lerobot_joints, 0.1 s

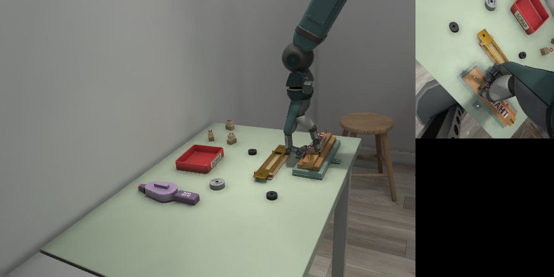R joints 74 38 113 34 -8, 175 -376 57, -26 60 -75, 31 -69 -66, 11, tips 17 48 121, 23 73 100, 5 75 106. Torso joints 652. Base. Camera 960 69 473, -62 -68 -39, -71 70 -10
{"j1.pos": 74.4, "j2.pos": 38.0, "j3.pos": 112.6, "j4.pos": 33.6, "j5.pos": -8.4, "grip.pos": 11, "thumb_x.pos": 16.8, "thumb_y.pos": 47.9, "thumb_z.pos": 121.5, "index_x.pos": 23.2, "index_y.pos": 73.0, "index_z.pos": 100.2, "middle_x.pos": 4.8, "middle_y.pos": 74.6, "middle_z.pos": 105.7, "t1.pos": 651.6, "forward.pos": 0.0, "left.pos": 0.0, "turn_left.pos": 0.0}

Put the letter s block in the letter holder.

{"j1.pos": 74.4, "j2.pos": 35.6, "j3.pos": 117.6, "j4.pos": 25.3, "j5.pos": -8.4, "grip.pos": 0, "thumb_x.pos": 17.3, "thumb_y.pos": 49.4, "thumb_z.pos": 120.0, "index_x.pos": 23.0, "index_y.pos": 70.2, "index_z.pos": 99.7, "middle_x.pos": 4.8, "middle_y.pos": 72.3, "middle_z.pos": 105.2, "t1.pos": 651.5, "forward.pos": 0.0, "left.pos": 0.0, "turn_left.pos": 0.0}
